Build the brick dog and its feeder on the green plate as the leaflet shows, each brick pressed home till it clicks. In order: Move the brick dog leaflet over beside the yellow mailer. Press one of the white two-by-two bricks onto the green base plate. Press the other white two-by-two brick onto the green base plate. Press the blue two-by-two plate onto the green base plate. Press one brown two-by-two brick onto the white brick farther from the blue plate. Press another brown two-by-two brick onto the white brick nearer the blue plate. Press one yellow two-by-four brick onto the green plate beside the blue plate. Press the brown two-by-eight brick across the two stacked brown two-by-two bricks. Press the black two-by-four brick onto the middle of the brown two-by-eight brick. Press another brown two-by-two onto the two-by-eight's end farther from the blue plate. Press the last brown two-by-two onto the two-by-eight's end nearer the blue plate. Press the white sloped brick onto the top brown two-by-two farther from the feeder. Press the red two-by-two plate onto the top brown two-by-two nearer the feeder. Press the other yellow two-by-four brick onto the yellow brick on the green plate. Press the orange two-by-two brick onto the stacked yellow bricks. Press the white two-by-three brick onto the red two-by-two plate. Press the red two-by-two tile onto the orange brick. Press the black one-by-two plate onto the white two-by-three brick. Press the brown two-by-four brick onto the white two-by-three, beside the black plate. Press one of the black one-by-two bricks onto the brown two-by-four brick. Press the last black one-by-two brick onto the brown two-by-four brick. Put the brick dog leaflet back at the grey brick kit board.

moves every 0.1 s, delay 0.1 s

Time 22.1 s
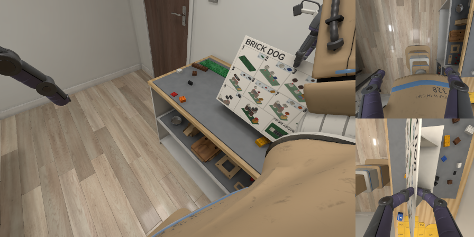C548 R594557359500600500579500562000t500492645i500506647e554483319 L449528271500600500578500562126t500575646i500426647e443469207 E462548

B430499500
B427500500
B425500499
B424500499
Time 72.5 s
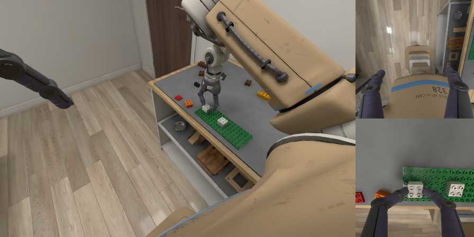C548 R532617372501600499562498421024t500480645i500521646e515515329 L450529270500600500578500562126t500575646i500426647e443470208 E462548

R500501498
R500501498
hold
hold
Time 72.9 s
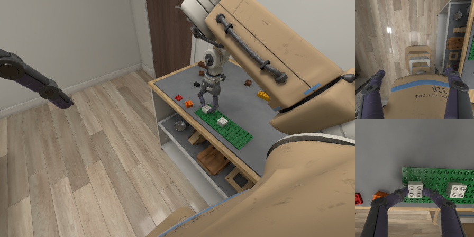C547 R532619372501600499562498421024t500480645i500521646e515516330 L450529270500600500578500562126t500575646i500426647e443470208 E462548

R500503499
R500507499
R500509498
R500509498
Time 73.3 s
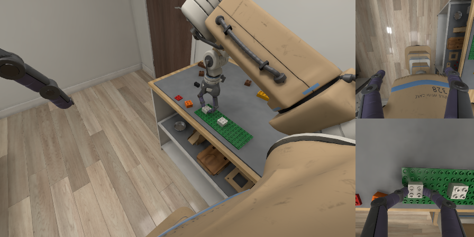C547 R532620372501600499562498421024t500481645i500522646e515517330 L450529270500600500578500562126t500575646i500426647e443470209 E462548

R500510498e497512502
R500508499t500531484i500454472e496514502
R500504498
R500499498
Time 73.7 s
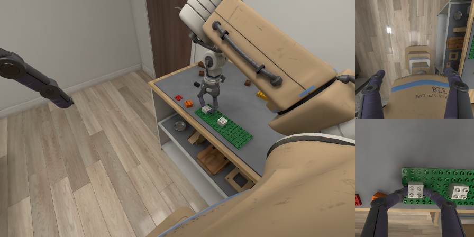C547 R532620373501600499562499421024t500481644i500522645e514518331 L450529270500600500578500562126t500575646i500426647e443470210 E462548

R500499498
R500499498
hold
hold
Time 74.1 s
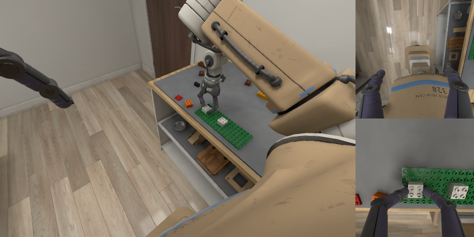C547 R532619372501600499562498421024t500481645i500522646e514518330 L450529270500600500578500562126t500575646i500426647e443470209 E462548

Rt500524489i500463481
R500498498t500509497i500486496
Rt500499500i500501500
R500496499t500497500i500503500
R500489499t500496500i500504500
R503483499500501500500t500492500i500507500
R518482499500504500500t500492501
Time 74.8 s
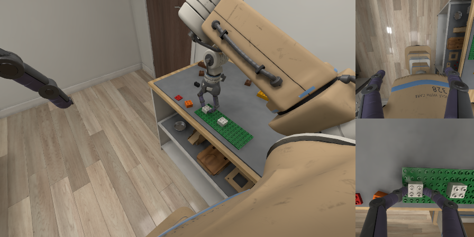C548 R532617372501600499562498421033t500476645i500525646e514515329 L450529270500600500578500562126t500575646i500426647e443470208 E462548

R536485500500509500500
R549490502500512500500
R556494503500513500500
R558496503501513500500
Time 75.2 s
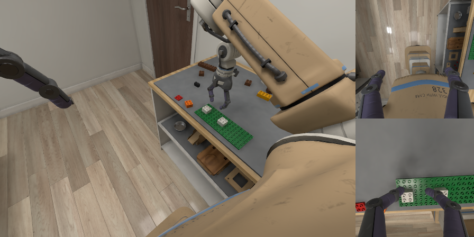C547 R546612373501600498552498415045t500469646i500531646e521513332 L450529270500600500578500562126t500575646i500426647e443470208 E462548

R559497502501514500500
R558497502500514500500
R557498502500514499500
R558498502501514499500e549503507
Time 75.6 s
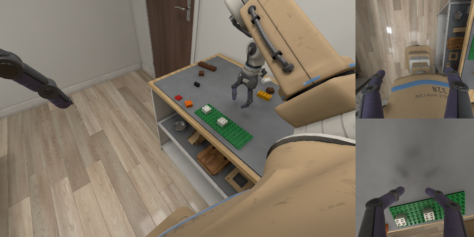C548 R571611374500600499534499406045t500469646i500531646e539514339 L450529270500600500578500562126t500575646i500426647e443470208 E462548

R559498502501514500500
R560498502501514500500
R558498502501513499500
R557498503501513499500
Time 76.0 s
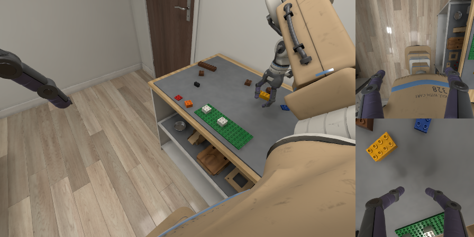C548 R599611376499600499511499401045t500469646i500531646e566516340 L449528270500600500578500562126t500575646i500426647e442470208 E462548

R556498502501514499500
R552498501501513499500
R546499501501511500500
R530500501501507500500
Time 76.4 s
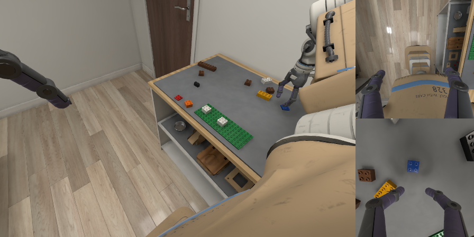C548 R622611378500600499492499400045t500469646i500531646e590524333 L449528270500600500578500562126t500575646i500426647e442470208 E462548

R516501501501504499500
R506500500
hold
R500498498
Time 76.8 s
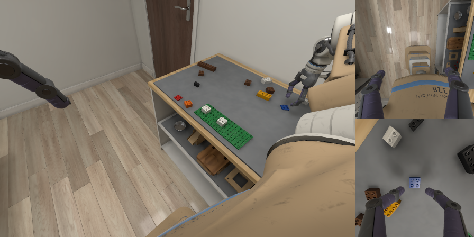C548 R629612379500600500486500401045t500469646i500531646e594528331 L449529270500600500578500562126t500575646i500426647e442470208 E462548

hold
hold
hold
hold
R498498497
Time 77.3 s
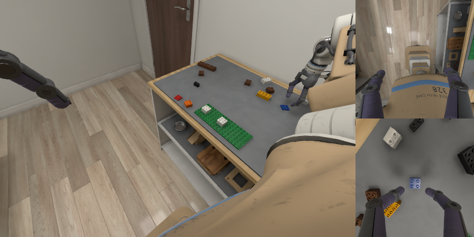C548 R629612379500600500486500401045t500469646i500531646e594528331 L449529270500600500578500562126t500575646i500426647e442470208 E462548

hold
hold
hold
R499502497t500505500i500496500
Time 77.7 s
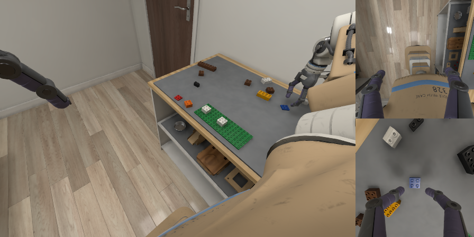C548 R629612379500600500486500401045t500469646i500531646e594527332 L449529270500600500578500562126t500575646i500426647e442470208 E462548

R499507497500499500500
R499513497i500496500
R499517498t500504500i500496500
R499514498i500496500
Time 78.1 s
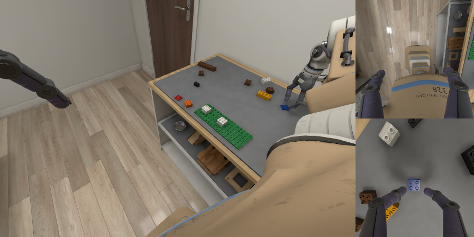C548 R629618378500600500487500401035t500475646i500527646e594531332 L449529270500600500578500562126t500575646i500426647e442470208 E462548

R499509498t500499500i500499500
R500503497t500506498i500491498
Rt500501500i500498500
R499498498t500507499i500491498
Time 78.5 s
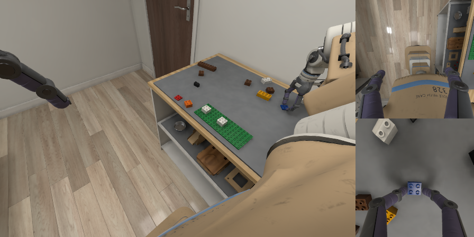C548 R629621378500600500487500401025t500479645i500521645e594533332 L449529270500600500578500562126t500575646i500426647e442470208 E462548

Rt500499501i500501501
Rt500498501i500502501
Rt500503501i500498502
Ri500497501
Ri500495500
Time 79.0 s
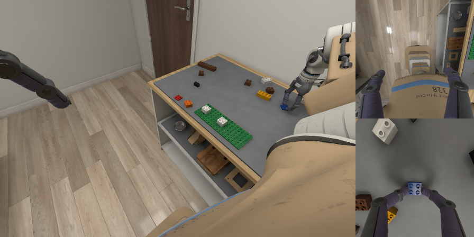C548 R629621378500600500487500401021t500482646i500519647e594533332 L449529270500600500578500562126t500575646i500426647e442470208 E462548

Rt500505500i500494500
R499498498t500505500i500494500
Rt500501500i500494500
Rt500503499i500495498
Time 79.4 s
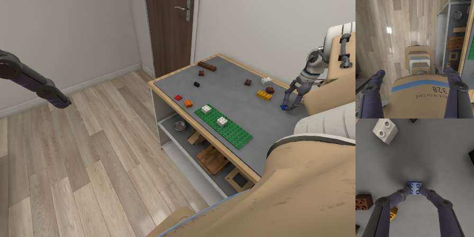C547 R629621379500600500487500401015t500485647i500517648e594533332 L449529270500600500578500562126t500575646i500426647e442470208 E462548

Rt500506497i500490495
Ri500491496
Rt500507497i500489496
Rt500508498i500487496
Rt500509497i500486495
Ri500485495
R499497498t500510496i500483494
R499491498t500511496i500482493
R496483497500501500500t500512495i500481492
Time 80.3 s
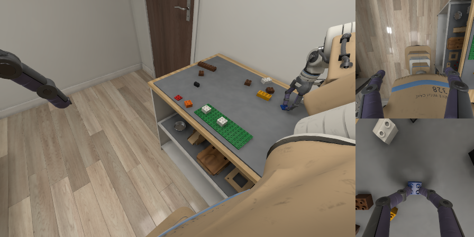C548 R629621378500600500487500401014t500486646i500516647e594533332 L449529270500600500578500562126t500575646i500426647e442470208 E462548

R484477490500505501500t500513495i500480491
R470476483500510500500t500514494i500478490
R458479476500514500500
R451485472499515500500
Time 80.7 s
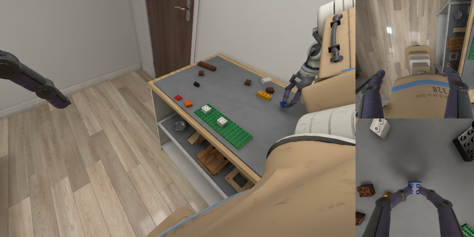C548 R620612374500600500477500403014t500486646i500516647e585522335 L449528270500600500578500562126t500575646i500426647e442470208 E462548

R448491471499515500500
R447496470499515501500e450477501
R447498470499516501500e454480496
R447499470499516501500e455482493
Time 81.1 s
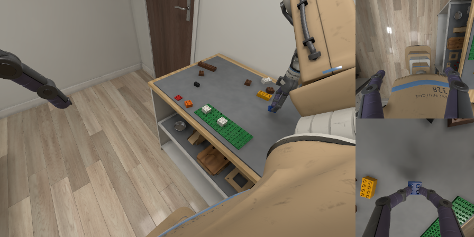C548 R599609362500600501456501410014t500486646i500516647e561509338 L449529270500600500578500562126t500575646i500426647e442470208 E462548

R447500471499515500500
R447500471499515500500
R448502471499515501500
R450504472499514501500
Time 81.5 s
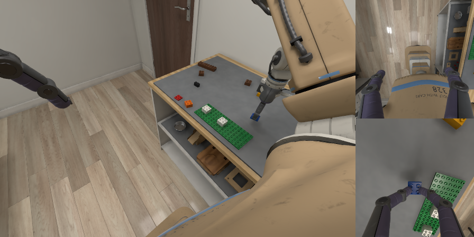C547 R577609351500600501437501423014t500486646i500516647e541502334 L449529270500600500578500562126t500575646i500426647e443470208 E462548

R454507474499513501500
R461510478499512501500
R475512485499509501500
R489511493500504500500
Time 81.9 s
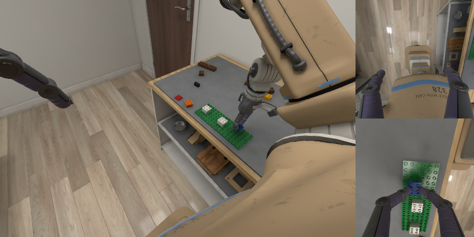C547 R558614341500600500422500437014t500486646i500516647e524503328 L450529270500600500578500562126t500575646i500426647e443470209 E462548

R496507497500502500500
hold
hold
hold
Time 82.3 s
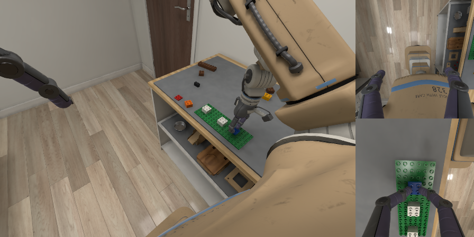C547 R557616340500600500421500438014t500486646i500516647e523504329 L450529270500600500578500562126t500575646i500426647e443470208 E462548

hold
hold
R502499500
hold
hold
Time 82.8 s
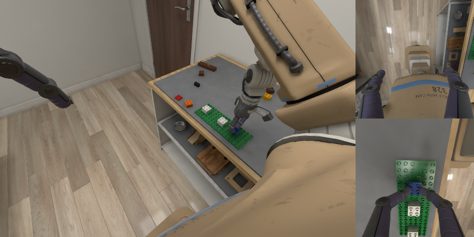C547 R557617340500600500421500438014t500486646i500516647e523504329 L450529270500600500578500562126t500575646i500426647e443470208 E462548

hold
R499499498
R498499498
R498500498
hold
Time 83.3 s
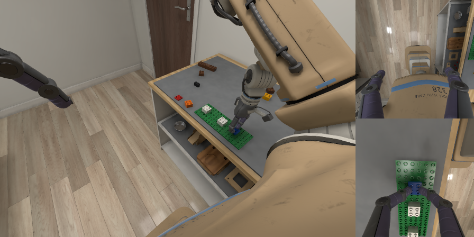C547 R557617340500600500421500438014t500486646i500516647e523505329 L450529270500600500578500562126t500575646i500426647e443470208 E462548

R500501499e502500501
R500502499
R500502499
R500501499
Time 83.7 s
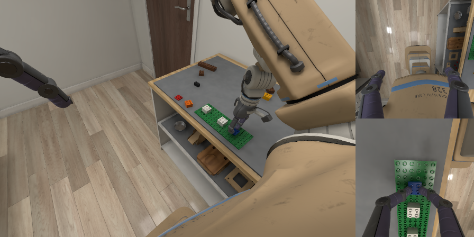C547 R557618340500600500421500438014t500486646i500516647e524505329 L450528270500600500578500562126t500575646i500426647e443470208 E462548

hold
hold
R500503499
R500506499
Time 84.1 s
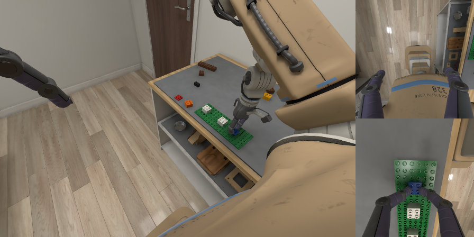C547 R557618340500600500421500438014t500486646i500516647e524506330 L450528270500600500578500562126t500575646i500426647e443470209 E462548

R500509498
R500509499
R500509499
R500508499
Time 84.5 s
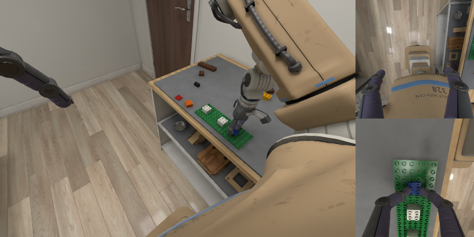C547 R557619341500600500421500438014t500485646i500516646e524507331 L450529270500600500578500562126t500575646i500426647e444470210 E462548

R500504499
R500500499
R500499499
hold
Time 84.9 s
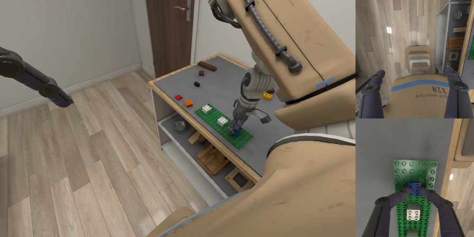C547 R557619340500600500421500438014t500485646i500516647e523506330 L450528270500600500578500562126t500575646i500426647e443470209 E462548

hold
R500498499
Rt500507497i500487495
Rt500493499i500503498
R500496498t500484500i500514500
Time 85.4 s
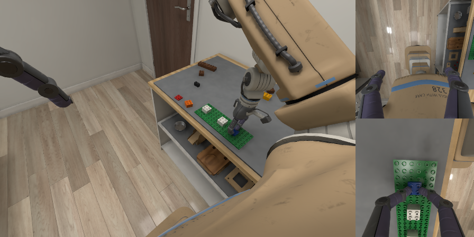C547 R557619340500600500421500438014t500485646i500516647e524506330 L450528270500600500578500562126t500575646i500426647e443470209 E462548

R501489498500498499500t500482500i500517500
R505482500500494500500i500514501
R520478504500486500500t500496500
R537480507500477500500i500502500
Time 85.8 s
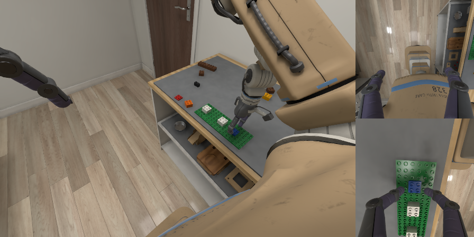C547 R558615340500600500424500435045t500468646i500530646e524503328 L450528270500600500578500562126t500575646i500426647e443470208 E462548

R551485511500471500500
R557490513500468500500e546501515
R560494513500467500500e548507515
R560496513500466500500e547511513
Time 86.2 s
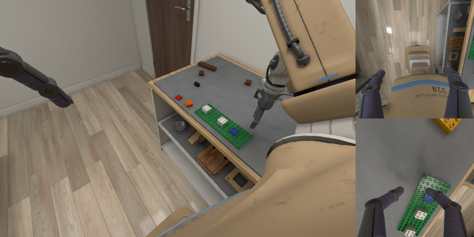C547 R581609346499600500461499408047t500468646i500532646e545502334 L450529270500600500578500562126t500575646i500426647e443470208 E462548

R560498512501466499500e547515510
R559499512501467499500
R561500513501466499500
R560501513501467500500
